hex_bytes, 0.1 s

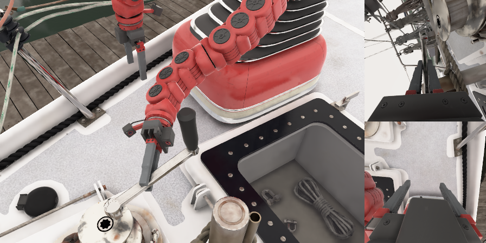R -136 562 751, 0 100 0, -50 0 86, 80. L -78 569 365, -12 8 -99, 27 96 5, 13. Camera 877, 0 73 69, 100 1 0

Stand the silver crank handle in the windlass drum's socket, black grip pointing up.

80080180080080080000082E7F6824800800800FFF
